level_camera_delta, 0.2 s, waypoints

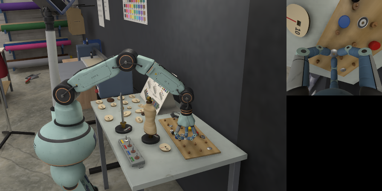R 198 737 1258, 0 100 0, 95 0 30, 20, tips 0 -19 132, 15 9 132, -16 9 132. Base. Camera 782, -2 35 94, 100 5 0

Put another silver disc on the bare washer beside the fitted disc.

R479474480500500500485t500505497i493496496m507496496
